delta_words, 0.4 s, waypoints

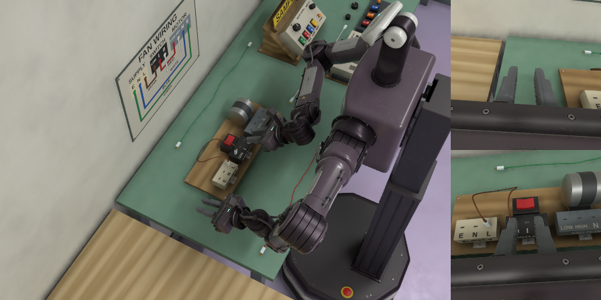R 57 1532 1085, -67 63 38, 49 -1 87, 22. L -101 1538 834, -81 34 47, 50 -1 87, 22. Base. Camera 1667, -2 83 56, 100 2 0

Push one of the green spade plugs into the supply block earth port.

R left 8 up 13 away 110 tipaway 15 ccw 17 tipleft 8 L left 59 up 1 away 127 tipaway 4 cw 22 tipright 7 B500500500
